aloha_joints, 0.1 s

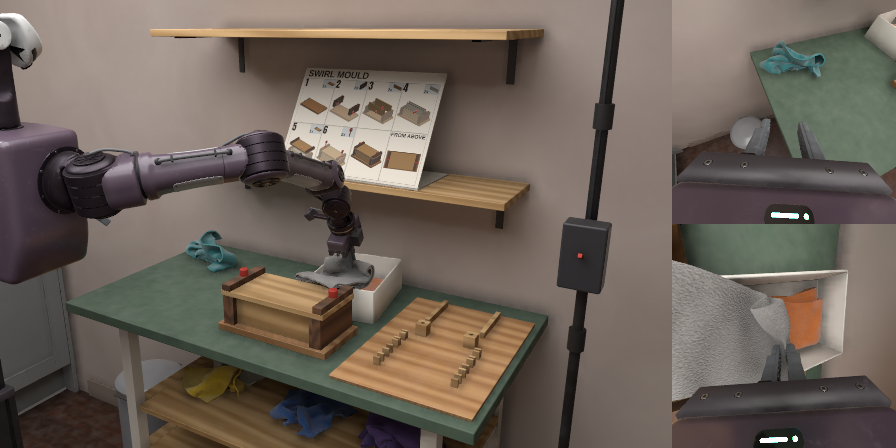R joints 104 52 -128 66 -41 13 -162, 672 -429 997, 45 6 -89, 89 8 45, 9. L joints 109 89 -122 120 -34 -6 -92, 519 295 1048, 63 -33 -71, -46 -89 0, 39. Torso joints 807. Base. Camera -702 -1145 1588, 84 46 -30, 48 -88 0
[1.906, 1.560, -2.123, 2.102, -0.587, -0.109, -1.613, 0.36, 1.808, 0.900, -2.231, 1.156, -0.709, 0.221, -2.831, 0.08, 0.807, 0.000, 0.000, 0.000]

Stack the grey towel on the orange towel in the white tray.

[1.906, 1.561, -2.123, 2.103, -0.587, -0.109, -1.614, 0.36, 1.758, 0.875, -2.221, 1.109, -0.631, 0.216, -2.848, 0.05, 0.807, 0.000, 0.000, 0.000]
